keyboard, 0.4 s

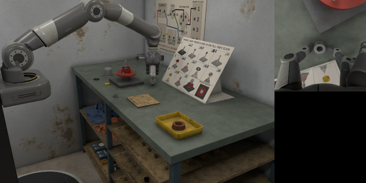R 87 456 1438, 0 100 0, 5 0 100, 46, tips 0 -36 176, 30 125 157, 0 33 178, -30 121 160. Base. Camera 484, 0 35 94, 100 1 0

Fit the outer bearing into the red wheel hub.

> x24 thumb 0 2 0 middle 0 -4 0
